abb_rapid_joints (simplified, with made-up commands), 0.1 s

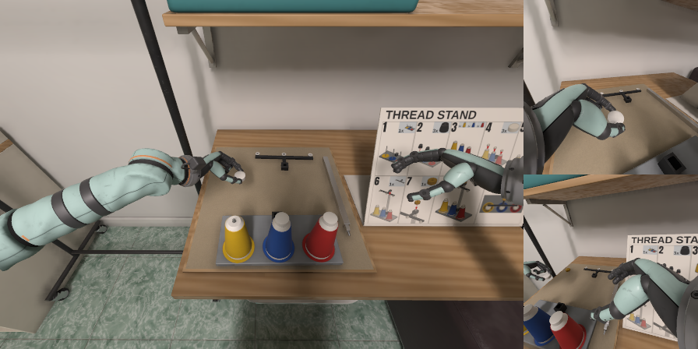R joints 24 54 26 130 110 -96 90, 460 -258 1005, 8 76 -64, 99 -11 0, 60, tips 13 3 105, 18 75 105, 3 76 105. L joints 62 57 -45 112 66 -50 99, 570 57 906, 0 -76 -65, -100 0 -1, 13, tips 13 -22 104, 14 -57 105, 5 -38 53. Torso joints 158. Base. Head 0 31. Camera 209 -1 1272, 70 0 -71, 0 -100 0
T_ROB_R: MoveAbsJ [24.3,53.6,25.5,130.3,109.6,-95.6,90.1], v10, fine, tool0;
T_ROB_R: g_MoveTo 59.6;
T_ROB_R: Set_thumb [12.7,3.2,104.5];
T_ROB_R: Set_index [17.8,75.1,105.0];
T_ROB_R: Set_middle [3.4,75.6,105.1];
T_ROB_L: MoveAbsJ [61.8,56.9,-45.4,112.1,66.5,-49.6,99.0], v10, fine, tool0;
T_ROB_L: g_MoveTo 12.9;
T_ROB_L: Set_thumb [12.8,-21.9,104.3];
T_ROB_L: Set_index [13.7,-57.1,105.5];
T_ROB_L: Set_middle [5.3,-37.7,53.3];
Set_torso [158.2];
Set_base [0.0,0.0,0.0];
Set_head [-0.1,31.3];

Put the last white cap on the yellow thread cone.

T_ROB_R: MoveAbsJ [24.3,53.5,25.5,130.3,109.6,-95.6,90.1], v10, fine, tool0;
T_ROB_R: g_MoveTo 60.3;
T_ROB_R: Set_thumb [13.0,3.3,103.8];
T_ROB_R: Set_index [17.7,75.7,105.9];
T_ROB_R: Set_middle [3.5,75.8,105.1];
T_ROB_L: MoveAbsJ [62.1,62.8,-44.7,119.6,75.1,-48.4,94.7], v300, fine, tool0;
T_ROB_L: g_MoveTo 0.0;
T_ROB_L: Set_thumb [13.8,-31.1,102.2];
T_ROB_L: Set_index [14.6,-48.0,103.1];
T_ROB_L: Set_middle [5.4,-37.0,53.7];
Set_base [0.1,-0.1,0.0];
